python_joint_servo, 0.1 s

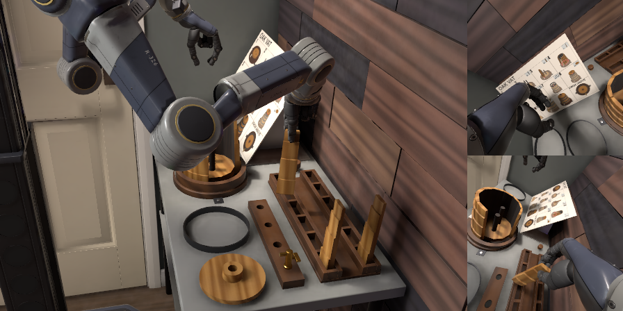R joints 42 49 -72 80 72 -70 -47, 509 -106 201, 0 -1 -100, 30 95 0, 5, tips 15 35 124, 23 56 126, 7 55 126, -10 43 56, -22 42 51. L joints 35 -3 -14 130 9 -90 -13, 379 272 251, 0 0 -100, -100 -9 0, 24, tips 15 -27 125, 24 -66 126, 6 -66 125, -10 -40 66, -22 -39 60. Torso joints 789. Base. Camera 149 -1027 703, 21 84 -50, 97 -23 3
right.servo_j([0.731, 0.860, -1.260, 1.396, 1.265, -1.223, -0.823])
right.gripper.move(0.005)
right.move_thumb(0.015, 0.035, 0.124)
right.move_index(0.023, 0.056, 0.126)
right.move_middle(0.007, 0.055, 0.126)
right.move_ring(-0.010, 0.043, 0.056)
right.move_little(-0.022, 0.042, 0.051)
left.servo_j([0.604, -0.055, -0.244, 2.264, 0.152, -1.579, -0.227])
left.gripper.move(0.024)
left.move_thumb(0.015, -0.027, 0.125)
left.move_index(0.024, -0.066, 0.126)
left.move_middle(0.006, -0.066, 0.125)
left.move_ring(-0.010, -0.040, 0.066)
left.move_little(-0.022, -0.039, 0.060)
torso.move(0.789)
base.move(0.000, 0.000, 0.000)

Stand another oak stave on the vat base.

right.servo_j([0.678, 0.878, -1.270, 1.368, 1.340, -1.262, -0.938])
right.gripper.move(0.000)
right.move_thumb(0.017, 0.053, 0.118)
right.move_index(0.022, 0.047, 0.123)
right.move_middle(0.005, 0.046, 0.122)
right.move_ring(-0.010, 0.044, 0.055)
left.servo_j([0.604, -0.058, -0.244, 2.262, 0.152, -1.574, -0.229])
left.move_little(-0.021, -0.039, 0.059)
torso.move(0.790)
